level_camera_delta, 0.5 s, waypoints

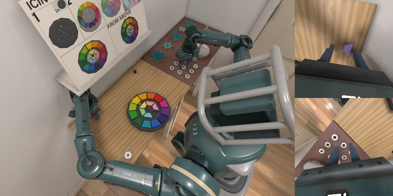R 219 721 683, -1 100 0, -93 0 -38, 31. L -259 791 413, 0 100 1, -73 -1 68, 59. Base. Camera 819, 2 84 54, 100 -2 0

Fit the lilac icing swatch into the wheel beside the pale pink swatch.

R500501500 L500507499500500500458
